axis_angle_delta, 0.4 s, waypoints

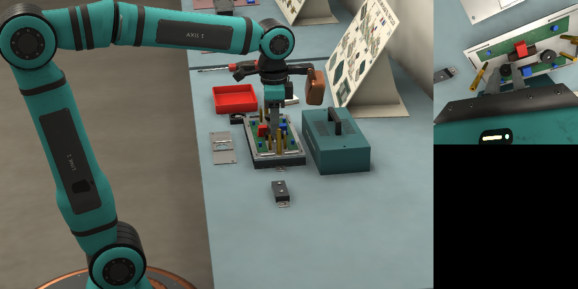R 481 -73 70, 0 0 -100, 46 89 0, 23. Base. Camera -269 -1447 782, 36 83 -43, 91 -42 -5

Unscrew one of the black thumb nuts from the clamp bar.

position: 0.0 0.0 0.0; rotation: 0.00 0.00 1.00 58.1; gripper: 0.0
